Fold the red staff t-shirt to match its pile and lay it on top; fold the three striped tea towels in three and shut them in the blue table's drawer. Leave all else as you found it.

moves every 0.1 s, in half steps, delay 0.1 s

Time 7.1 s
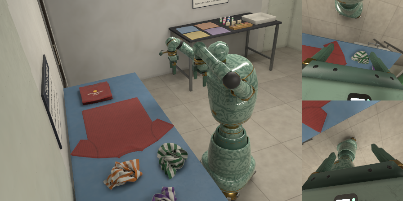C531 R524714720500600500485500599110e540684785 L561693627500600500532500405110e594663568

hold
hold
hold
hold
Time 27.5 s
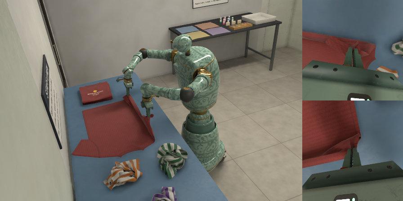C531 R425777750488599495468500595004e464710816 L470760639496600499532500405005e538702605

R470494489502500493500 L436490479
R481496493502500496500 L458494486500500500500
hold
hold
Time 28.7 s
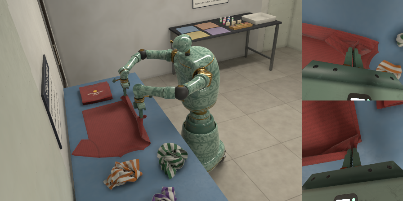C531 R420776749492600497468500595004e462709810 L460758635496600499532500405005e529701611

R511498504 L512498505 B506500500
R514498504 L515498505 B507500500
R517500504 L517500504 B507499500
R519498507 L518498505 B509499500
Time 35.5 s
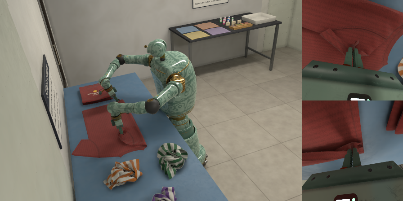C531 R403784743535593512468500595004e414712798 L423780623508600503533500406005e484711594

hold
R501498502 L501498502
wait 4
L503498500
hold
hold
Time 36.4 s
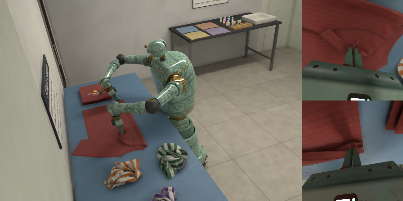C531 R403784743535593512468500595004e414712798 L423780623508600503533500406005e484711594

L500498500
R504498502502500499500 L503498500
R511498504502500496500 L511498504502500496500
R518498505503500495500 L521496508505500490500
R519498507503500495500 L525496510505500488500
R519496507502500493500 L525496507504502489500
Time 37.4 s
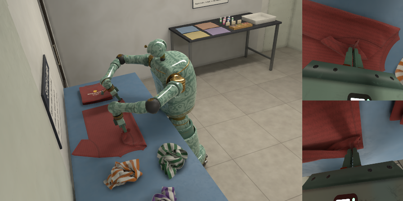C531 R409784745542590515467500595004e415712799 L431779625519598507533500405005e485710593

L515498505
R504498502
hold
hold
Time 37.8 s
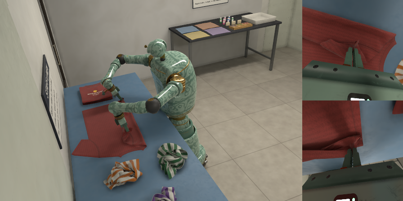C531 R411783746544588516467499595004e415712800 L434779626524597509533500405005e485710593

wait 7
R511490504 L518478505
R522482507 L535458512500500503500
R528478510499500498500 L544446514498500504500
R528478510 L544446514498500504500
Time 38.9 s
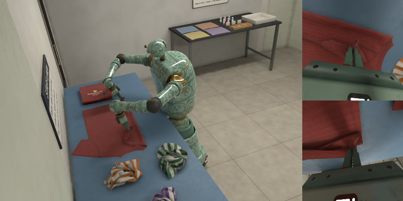C531 R413782746544588516467499595004e415712801 L437775628523597508532500405005e488708591

R526480509 L542448514498500504500
R526480509 L542450514
R528484510 L550460517498500501500
R529488509 L557470519
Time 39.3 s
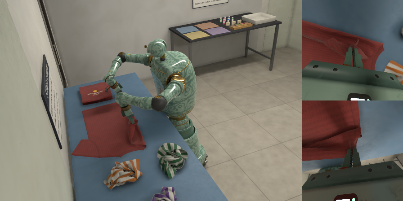C531 R420777749545588515467500595004e418710806 L447763631520598507532500405005e497702587

R529490509 L560474520
R529490509 L561474521
R529492512 L561476521
R528492510 L557478519
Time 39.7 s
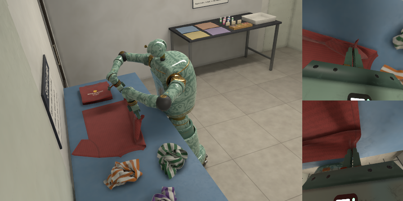C531 R425775750545588515467500595004e419710809 L458758635519598506532500405005e503701585

R517494507 L535484512
R507498502 L512494505
hold
hold
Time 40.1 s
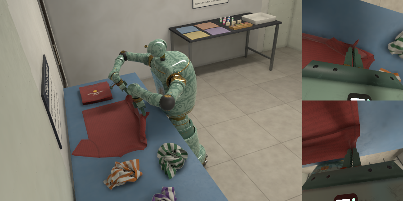C531 R429774752545588515467500595004e420710811 L466755637520598506533500405005e507701584

hold
hold
hold
hold
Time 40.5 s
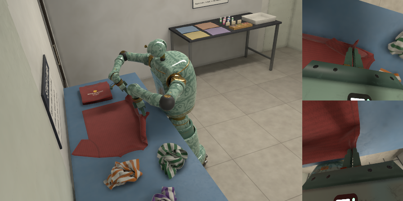C531 R429774752545588515467500595004e420710811 L466755637520598507532500405005e507701584

hold
hold
hold
hold
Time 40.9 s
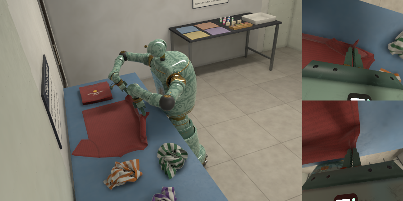C531 R429774752545588515467500595004e420710811 L466755637520598507532500405005e507701584

hold
hold
R486508496 L481516493502500499500
R472516492 L461532486502500496500
R467520489 L450542483502500496500
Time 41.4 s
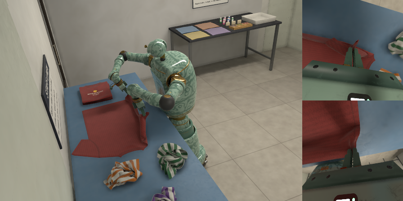C531 R428775751545588515467500595004e420710811 L464756637520598507532500405005e506701584

R467518489500502503500 L450540483500500497500
R474516491 L457538484500500497500
R478516493500500500500 L463534488502500499500
R481516493500500497500 L463534488502500499500
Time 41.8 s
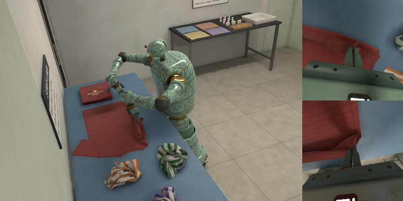C531 R420780749545588515468500595004e417712806 L453766633524597508533500405005e497705587

R482514495502500496500 L464534486502500499500
R482514495 L465534488500500497500
R482514495502500499500 L463534488
R481516493502500499500 L460540487
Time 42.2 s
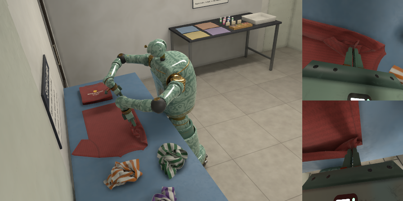C531 R417783748547587516468500595004e416713803 L446772631526596509533500405005e493707589

R481518493 L458544486
R479520492502500499500 L457546484
R481518493 L460542485
R488510495 L474526491
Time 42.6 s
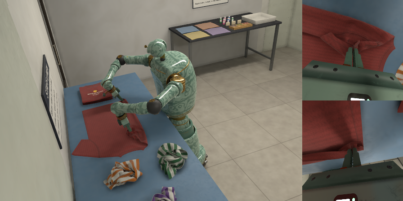C531 R412787746548586516468500595004e414714798 L437781628526596509533500405005e486712592

R494502500500500500500
R501498502
hold
hold
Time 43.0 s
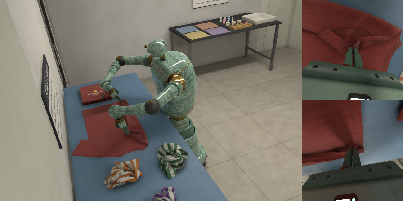C531 R410788746549586517468500595004e414715797 L434785626526596509533500405005e483713594

hold
hold
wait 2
R493498498498500501500 L492498497500500503500
R488498495497500505500 L481494493498500507500
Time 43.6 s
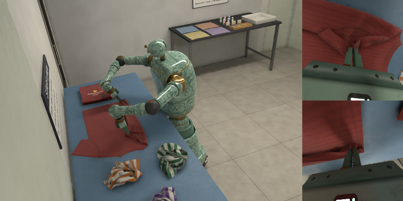C531 R410788746548586517468500595004e414715797 L434785626526596509533500405005e484713594

R485498495497498508500 L474492491497500508500
R488496495498498507500 L475494493497500508500
R492496497498500504500 L486496496
L496498498500500503500
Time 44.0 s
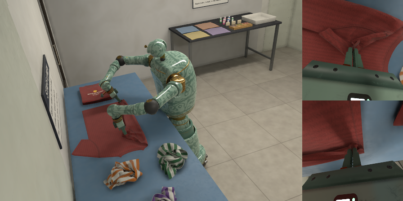C531 R407787744545588515467500594004e414715796 L429784625520598507532500405005e482713595

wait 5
L502500499
hold
hold
hold
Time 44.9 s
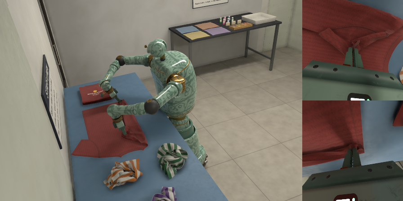C531 R407787744544588515468500595004e414714797 L428784624520598507532500405005e483713595

R500500500500500500510 L500498500498500501508
R500498500500500500523 L498496501498500501522
R500498500
R500498500500500503513 L500496500498500501513
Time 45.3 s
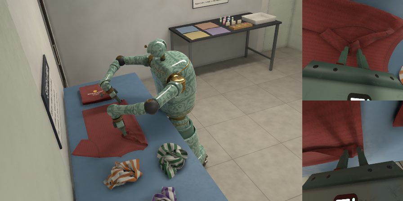C531 R407787744544588515468500595027e414714796 L428783624519598507532500405027e483713595

R499498498 L500496500
R499492498498500504500 L500492500498500504500
R492472497496500514500 L493472498496500511500
R486450496491500526500 L489448496493500519503
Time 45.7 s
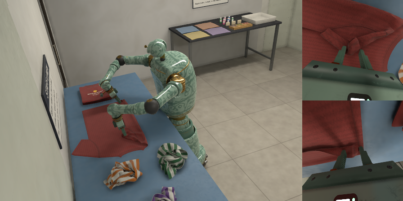C531 R406786744542590514468500595040e414714797 L428782624517598505533500405040e483712595

R485438495488500532500 L488434495491500524500
R482438495489500533504 L488434495493500525500
R481438493489500533500 L485436495493500525500
R481434490488500532500 L486434496493502522500
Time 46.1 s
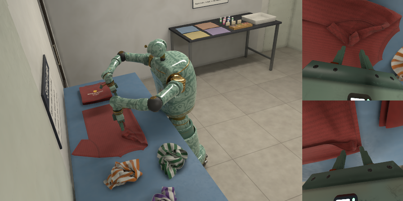C531 R403774743520598507467500595044e417707804 L425769623500600500533500405043e488706591

R480426486490500528500 L493428498495500518500
R480416480491500524500 L497424500495500512500
R479412476493500522500 L499424498496500511500
R478410474493500522500 L500424500496500511500
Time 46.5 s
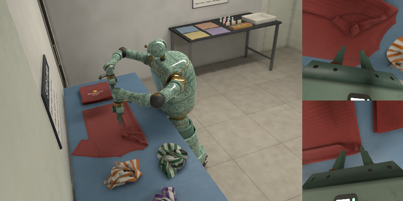C531 R398758739500600500468500595044e419700808 L423754623488599496532500405043e492700590

R479410476493500522500 L503424500496500511500
R480410475493500522500 L503424500495500510500
R479410476493500522500 L500422500495500510500
R480416477492500521500 L498428501496500511500
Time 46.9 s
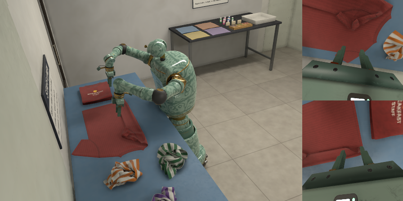C531 R393739734483598495468500595044e421692807 L423738623479598493532500405043e496693590

R490448485495500512500 L500454500
R498480494
R499498498 L500498500
hold
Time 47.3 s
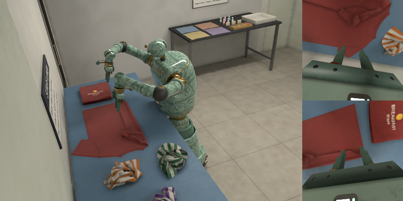C531 R391730732476597492468500595044e422687805 L423730623476597492532500405043e497689590

R501500502
hold
hold
hold
hold
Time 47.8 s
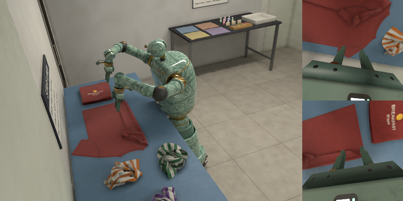C531 R391730732476597492468500595044e422687805 L423730623476597492532500405043e497688590

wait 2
B501500496
B504500482
B507499465
B509498454
B509498456
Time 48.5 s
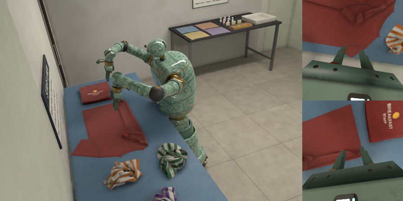C531 R391730738475597493473500596044e424687810 L417730628475597493527500404043e489688592

B507499469
hold
hold
hold
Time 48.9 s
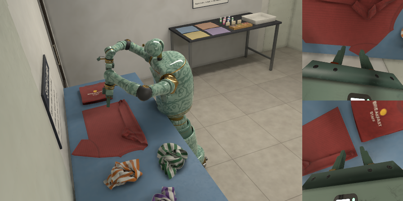C531 R389730751475597495482500598044e430687819 L405730639475597495518500402043e474688596

hold
hold
hold
hold
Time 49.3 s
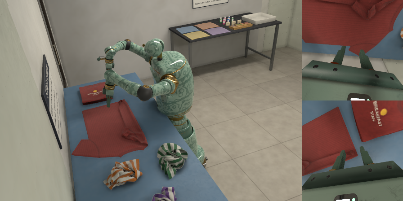C531 R389730751475597495481500598044e430687819 L406730638475597495519500402043e475688596

L526528499502498496500
L551558498502494490500
L564570497504494489500
L564568497504494489500
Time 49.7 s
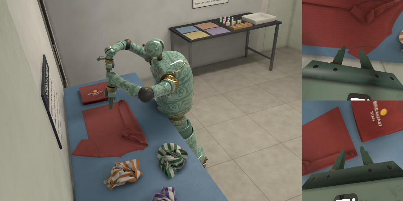C531 R389730751475597495481500598044e430687819 L411736638478597496521500402043e477691593

L565570499504494489500
L564570497502494487500
L564570497502494487500
L562568498504492489500
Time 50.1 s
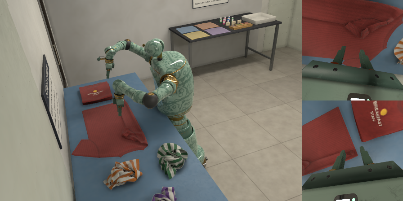C531 R389730750475597495481500598044e430687819 L424751637486599497525500403043e483699588

L562568498505492488500
L562568498505494488500
L562570498502494487500
L560568498502494490500
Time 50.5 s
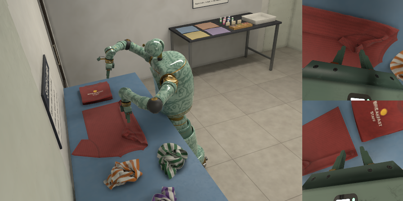C531 R389730750475597495481500598044e430687819 L437766637495600499530501405043e489706585

L540564500502496493500
L517554501
L504534502
hold
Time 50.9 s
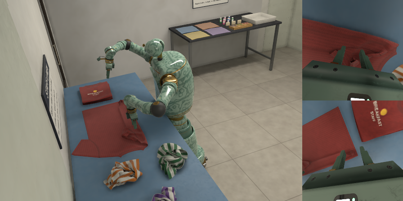C531 R389730750475597495481500598044e430687819 L446780637500600500533500406043e493711584

hold
hold
hold
hold
L499498498
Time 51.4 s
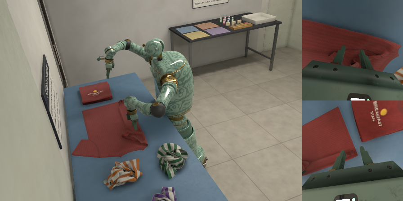C531 R389730750475597495481500598044e430687819 L446781637500600500533500406043e492712584

hold
L500498500
hold
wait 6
L496514498500500503500
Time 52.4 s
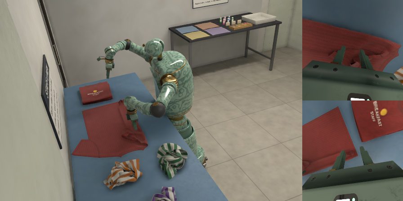C531 R389730750475597495481500598044e430687819 L445781637500600500533500406043e492712584

L489530496498500507500
L485538495498502507500
L482534495498502507500
L471522491497500508500
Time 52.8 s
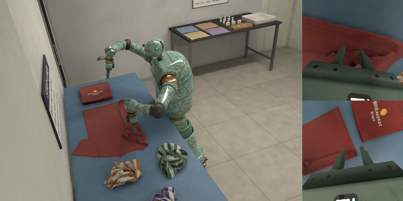C531 R389730750475597495481500598044e430687819 L443787636496600499532500405043e492714584

L458508486497500508500
L452500481497500508500
L450498480498500507500
L452498478497500508500
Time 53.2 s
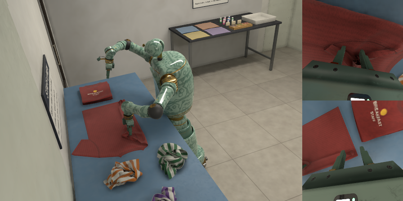C531 R389730750475597495481500598044e430687819 L434789632491600497532500405043e489715585

L453498480497500508500
L452498481497500508500
L452500481497500508500
L450500480498500510500
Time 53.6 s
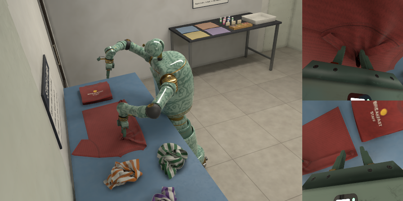C531 R389730750475597495481500598044e430687819 L423789628486599495532500405043e485715586

L450498480498500510500
L452498481497500508500
L452498481497500508500
L452500481497500508500e479496510
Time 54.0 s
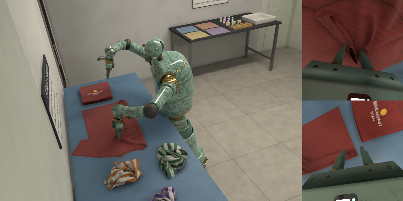C531 R389730750475597495481500598044e430687819 L413789624480598493532500405043e482716588

L450496480498500510500
L450480480495500515500
L450464480493500519500
L450456480493500522500
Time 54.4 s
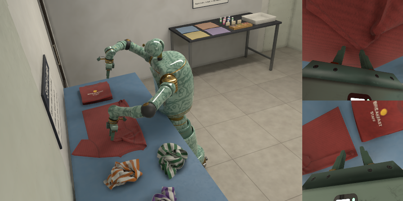C531 R389730750475597495481500598044e430687819 L402787620471595490532500405043e478715590

L450454480491500524500
L449454478491500524500
L447456480491500524500
L435464474491500524500
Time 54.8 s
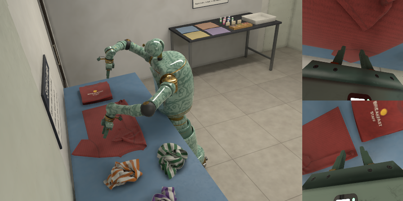C531 R389730750475597495481500598044e430687819 L391777615457589485532500405043e477713590

L423470469493500522500
L414474466493500522500
L417478469493500522500
L449486481495500515500
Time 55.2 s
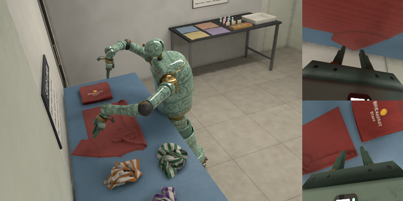C531 R389730750475597495481500598044e430687819 L373771608442579480532500405043e471714594

hold
hold
hold
L500500500
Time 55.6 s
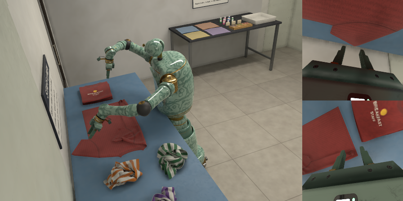C531 R389730750475597495481500598044e430687819 L370770607439577479532500405043e470715594

hold
hold
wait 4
R473524484500498506500 L493504495500500503500
R445548468496496511500 L485508492
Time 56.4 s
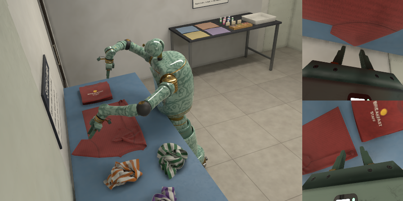C531 R389730750475597495481500598044e430687819 L370770607439577479532500405043e470715594

R432560459496494514500 L478512490500500503500
R432560459495494515500 L476510491498500504500
R433558460496494517500 L481508490498500504500
R433558460496494517500 L481510490498500504500
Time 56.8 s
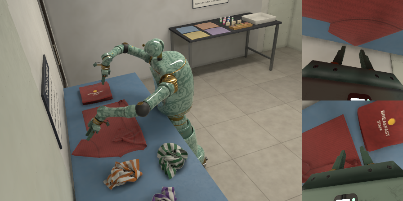C531 R376741743467594492478501597044e424693813 L366772605438575479532500405043e468717596

R433560460498494515500 L478510490
R433560460495494515500 L478510490500500503500
R435558459495494515500 L481510490498500504500
R435556459496494517500 L482510492498500504500
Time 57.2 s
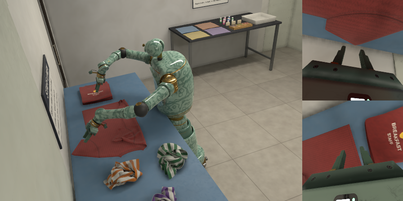C531 R360756733457590487473501596044e418704802 L361775603436574478532500405043e465719599

R433556457496494517500 L481510490498500504500
R432558459495494515500 L481510490498500504500
R433558460495494515500 L479510492498500504500
R437558462496496517500 L479512492
